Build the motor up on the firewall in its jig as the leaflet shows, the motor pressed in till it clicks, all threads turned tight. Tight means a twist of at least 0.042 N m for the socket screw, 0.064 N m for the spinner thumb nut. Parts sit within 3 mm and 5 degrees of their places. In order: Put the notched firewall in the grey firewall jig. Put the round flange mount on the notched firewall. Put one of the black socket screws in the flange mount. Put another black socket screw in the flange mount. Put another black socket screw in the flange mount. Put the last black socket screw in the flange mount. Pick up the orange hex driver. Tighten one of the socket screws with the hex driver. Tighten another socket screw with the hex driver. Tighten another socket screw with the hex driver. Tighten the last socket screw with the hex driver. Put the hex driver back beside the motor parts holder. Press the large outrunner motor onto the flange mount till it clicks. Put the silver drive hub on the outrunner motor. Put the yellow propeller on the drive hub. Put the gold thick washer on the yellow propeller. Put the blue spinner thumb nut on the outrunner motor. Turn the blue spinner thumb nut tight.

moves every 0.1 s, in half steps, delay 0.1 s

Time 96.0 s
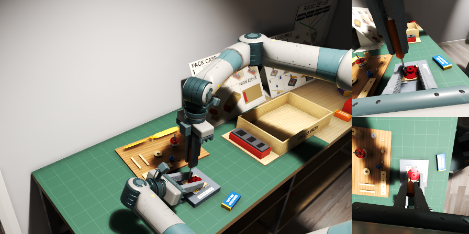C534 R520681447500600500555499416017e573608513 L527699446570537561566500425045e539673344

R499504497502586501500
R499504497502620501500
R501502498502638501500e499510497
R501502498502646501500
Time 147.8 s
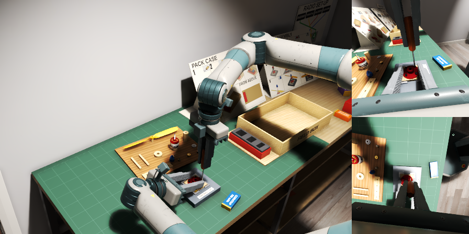C534 R531681446501600500558499418017e576607517 L527699446570537561566500425045e539672344

R499504497500586500500
R499504497500620500500
R500504500500638500500
R500502500502646501500
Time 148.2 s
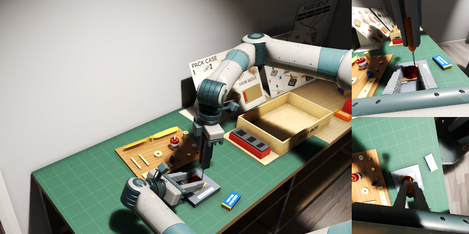C534 R531682446501600500502500400017e576610516 L527699446570537561566500425045e539672344

R500500500502648501500e503516499
R500500500502648501500
R500500500502648501500
R500500500502648501500
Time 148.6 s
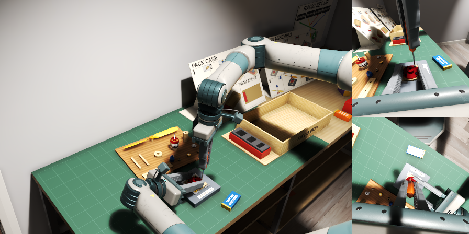C534 R531682445501600499439500421017e577612516 L527699446570537561566500425045e539673344

R500500500502648501500
R500500500502648501500
R500500500502650501500
R502500501503648499500
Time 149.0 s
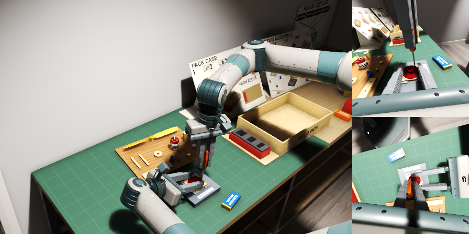C534 R531682445501600499401501487017e578616516 L527699446570537561566500425045e539673344

R502500501503648499500e502518497
R502500501503648499500
R502500501503648499500
R502500501503648499500
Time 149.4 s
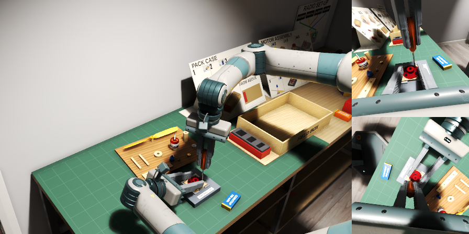C534 R531682445500600499421501561017e578619516 L527699446570537561566500425045e539672344

R503500499503648499500
R503500499501648498500
R503500499501648498500
R503500499501646498500
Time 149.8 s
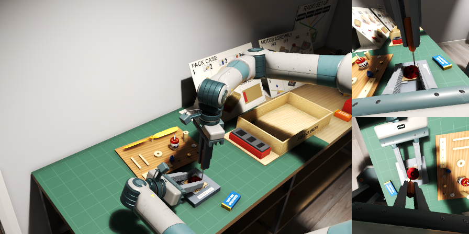C534 R531682446500600499487501599017e579623515 L527699446570537561566500425045e539672344

R503500499501646498500e502522494
R503500499501646498500
R504500498501648498500
R502500497501648498500
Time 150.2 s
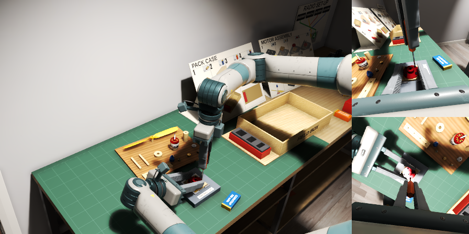C534 R531682446500600500567500574017e580626514 L527699446570537561566500425045e539673344

R502500497501648498500
R502500497501648498500
R502500497500640500500
R502500497500604500500
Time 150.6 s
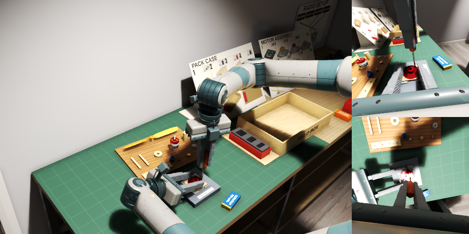C534 R531682446500600500600500507017e580631512 L527699446570537561566500425045e539673344

hold
hold
hold
hold
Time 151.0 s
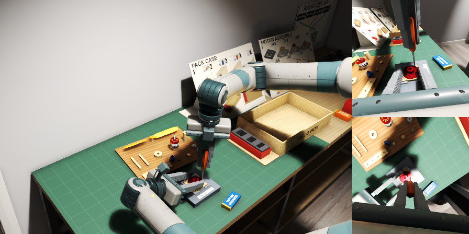C534 R531682446500600500599500489017e580632512 L527699446570537561566500425045e539673344

hold
R501496498e496486502
R501494498e496478507
R501488498e495468511
R501484498500494500500e493466510
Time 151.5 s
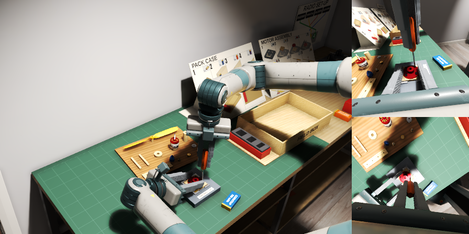C534 R531682446500600500599500489017e580630513 L527699446570537561566500425045e539673344

R499484497500458500500e493466510
R501488498500416500500
R501494498500380500500
R501496498500362500500
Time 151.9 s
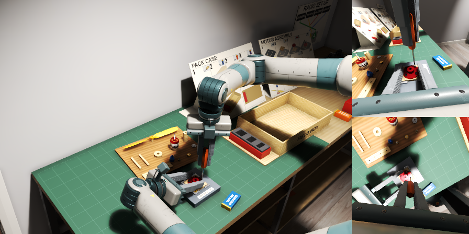C534 R531680446501600500599499513017e579625514 L527699446570537561566500425045e539673344

R501498498499356502500
R501498498497354501500
R501498498497354501500
R501498498499354502500
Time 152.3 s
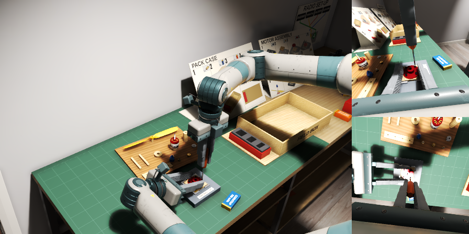C534 R531680446500600500556500583017e579622515 L527699446570537561566500425045e539673344

R501498498499354502500
R501498498500352500500
R501498498500352500500e493472503
R501498498500352500500
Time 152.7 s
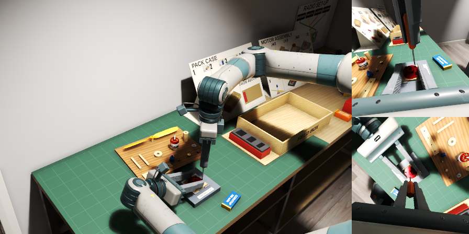C534 R531680446500600500491500600017e578618515 L527699446570537561566500425045e539673344

R503498499499352502500
R503496499499354502500
R504498498500354500500
R502498497500352500500
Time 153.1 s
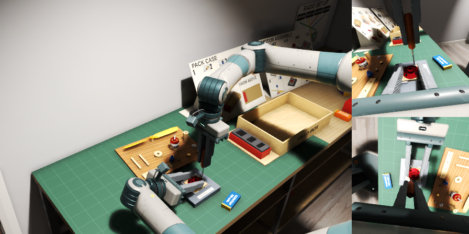C534 R531680446500600500424500565017e578615516 L527699446570537561566500425045e539673344

R501498496500352500500
R501498498498352499500
R501498498500352500500
R502498501500352500500
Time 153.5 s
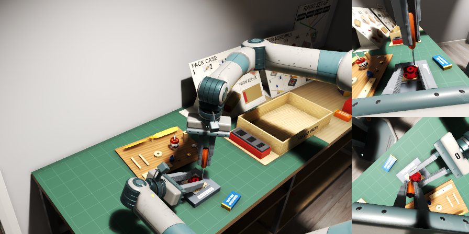C534 R531680446501600500401500483017e577612516 L527699446570537561566500425045e539673344

R501498498499352502500e496480499
R501498498500354500500
R501498498500354500500
R501498498500354500500
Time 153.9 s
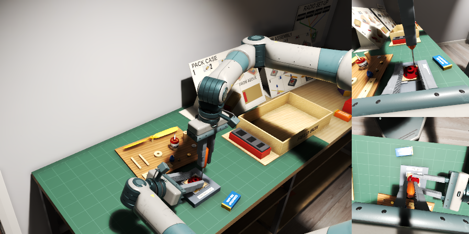C534 R531680446500600500434500425017e577610516 L527699446570537561566500425045e539672344

R501498498500352500500
R501498498500352500500
R501498498500352500500
R501498498500360500500
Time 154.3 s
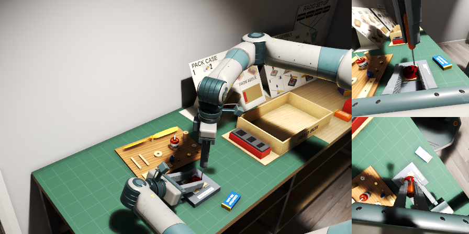C534 R531680446501600500506500400017e576607516 L527699446570537561566500425045e539672344

R503500499500396500500
R503504499500438500500
R503506499
R503508499
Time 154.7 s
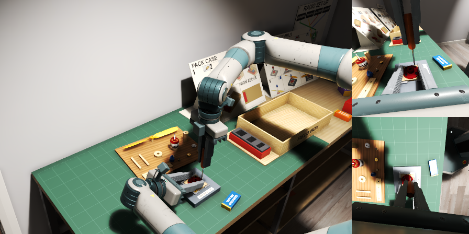C534 R531680446501600500556500417017e576607516 L527699446570537561566500425045e539672344

R503508499
R501508498
hold
R499502497500506500500
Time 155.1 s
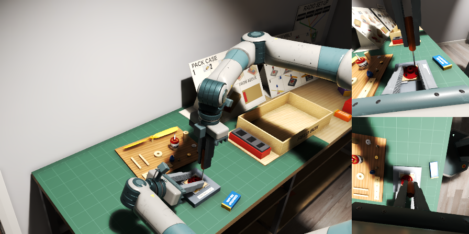C534 R531682446501600500558499418017e576608516 L527699446570537561566500425045e539672344

R499500497500542500500e498500499
R499500497502586501500
R501500498502620501500
R501500498502638501500
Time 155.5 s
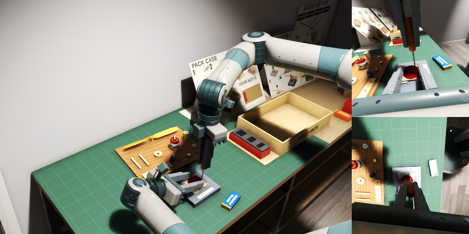C534 R531682446501600500537500407017e576608516 L527699446570537561566500425045e539672344

R501500498502646501500
R500500500502648501500
R500500500502648501500
R500500500502648501500e503516499
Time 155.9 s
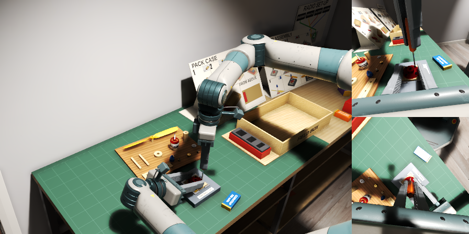C534 R531682445501600500454500411017e577611516 L527699446570537561566500425045e539672344

R500500500502646501500
R500500500502646501500
R500500500502648501500
R500500500502648501500
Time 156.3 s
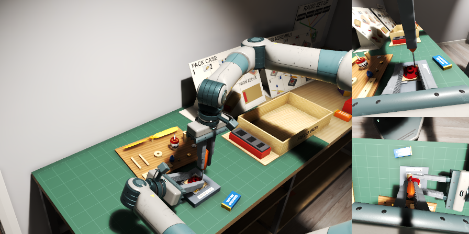C534 R531682445501600499409501459017e577613516 L527699446570537561566500425045e539673344

R502500501502648501500
R502500501503648499500
R503500499503648499500
R503500499503648499500e501518496
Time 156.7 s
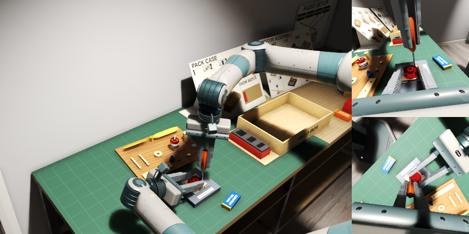C534 R531682445500600499407501536017e578617516 L527699446570537561566500425045e539673344

R503500499503646499500
R503500499501646498500
R503500499501646498500
R503500499501648498500
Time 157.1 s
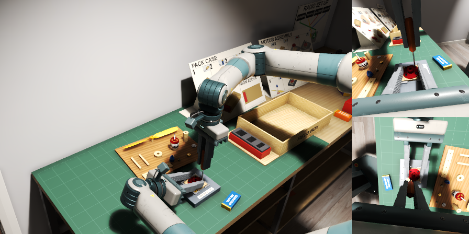C534 R531682446500600499458500591017e579620515 L527699446570537561566500425045e539672344

R503500499501648498500
R503500499501648498500
R504500498501648498500e502522494
R504500498501646498500
